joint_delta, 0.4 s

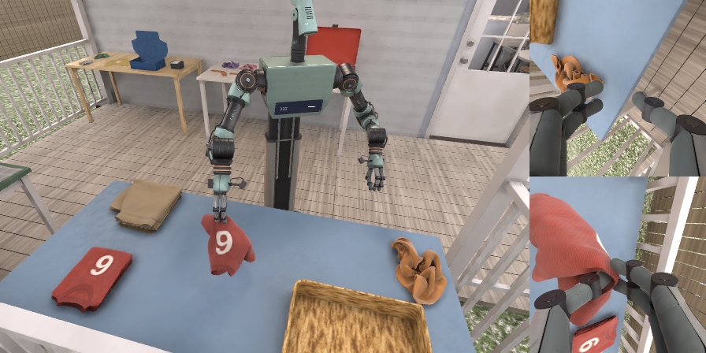R joints 29 29 98 21 -92 15, 636 -418 1088, 56 -14 -82, 80 -20 57, 0, tips 0 -15 143, 12 -1 145, -12 -1 145. L joints -20 38 131 32 -66 22, 440 279 962, 58 -18 -80, -81 0 -59, 32, tips 0 25 145, 12 -24 147, -12 -24 147. Torso joints 797. Base. Camera 1324 -424 1761, -79 17 -59, 21 98 1

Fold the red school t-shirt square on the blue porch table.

R533454381407570531500t500528484i500477485m500479487 L499501501500501501501t500500501i500500500m500500500 B500500500
